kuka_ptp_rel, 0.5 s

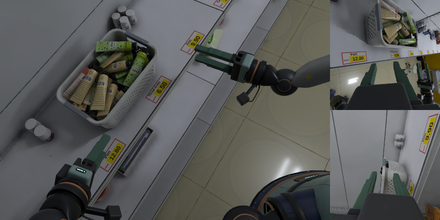R joints 122 1 -118 99 -8 -40 -134, 499 212 611, 62 79 0, 0 0 -100, 36. L joints 83 122 -41 104 -51 85 -131, 281 490 661, 73 -25 -64, 47 -50 73, 36. Torso joints 440. Camera 69 323 1237, 42 2 -91, -20 -97 -11

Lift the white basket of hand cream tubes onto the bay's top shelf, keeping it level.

END
